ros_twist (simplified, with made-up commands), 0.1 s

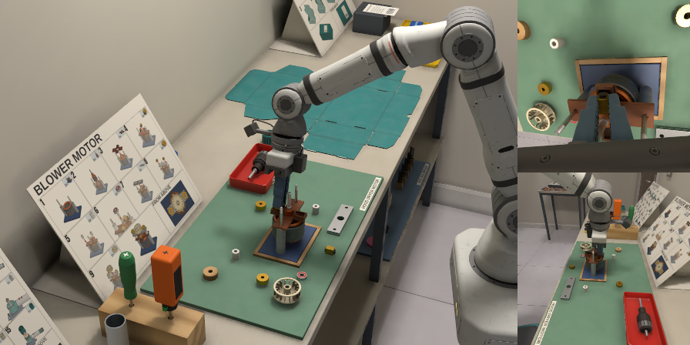R 570 30 115, 7 27 -96, -24 -93 -28, 11. Camera 421 1345 1067, 12 -82 -55, -99 -14 0

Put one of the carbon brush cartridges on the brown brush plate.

twist: {linear: {x: -0.001, y: -0.013, z: -0.001}, angular: {x: -0.07, y: -0.02, z: -0.01}}
gripper: {position: 0.000}
